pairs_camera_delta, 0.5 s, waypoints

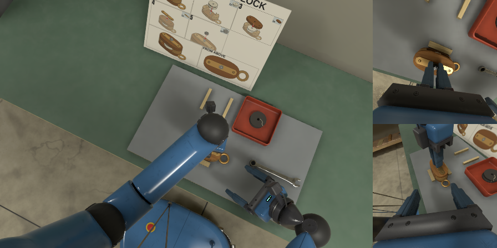R 154 165 817, -61 -36 71, 65 -73 19, 78. L 59 69 881, -1 26 97, 97 23 -5, 12. Base. Camera 950, 1 -25 -97

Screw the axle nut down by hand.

R: position x=+0 y=-1 z=+0 rotation rx=+0.0 ry=-0.1 rz=-0.3 | L: position x=+0 y=+0 z=+0 rotation rx=-0.2 ry=+5.8 rz=+22.0 grip=+15 | base forward=+0 left=+0 turn_left=+0.0
